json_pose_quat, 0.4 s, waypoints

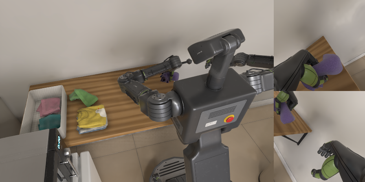R 418 -315 1002, 24 9 -97, 90 36 26, 53, tips 15 13 125, 21 80 125, 4 80 125, -12 81 121, -27 83 110. L 465 -24 985, -1 1 -100, -100 3 1, 14, tips 21 -19 125, 20 -50 125, 4 -47 125, -12 -47 122, -28 -88 109. Base. Camera -444 442 1863, 68 -19 -71, -29 -95 -3
{"right": {"position": [0.418, -0.315, 1.002], "rotation": [0.075, 0.554, 0.822, 0.107], "gripper": 0.053, "thumb": [0.015, 0.013, 0.125], "index": [0.021, 0.080, 0.125], "middle": [0.004, 0.080, 0.125], "ring": [-0.012, 0.081, 0.121], "little": [-0.027, 0.083, 0.110]}, "left": {"position": [0.465, -0.024, 0.985], "rotation": [0.000, 0.696, -0.718, -0.004], "gripper": 0.014, "thumb": [0.021, -0.019, 0.125], "index": [0.020, -0.050, 0.125], "middle": [0.004, -0.047, 0.125], "ring": [-0.012, -0.047, 0.122], "little": [-0.028, -0.088, 0.109]}, "base": [0.000, 0.000, 0.000]}

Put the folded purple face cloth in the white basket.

{"right": {"gripper": 0.052, "index": [0.021, 0.081, 0.125], "middle": [0.004, 0.080, 0.126], "little": [-0.028, 0.083, 0.109]}, "left": {"position": [0.464, -0.045, 0.976], "rotation": [-0.001, 0.681, -0.733, -0.004], "gripper": 0.000, "thumb": [0.017, -0.042, 0.120], "index": [0.019, -0.039, 0.122], "middle": [0.005, -0.042, 0.123], "little": [-0.028, -0.089, 0.109]}}
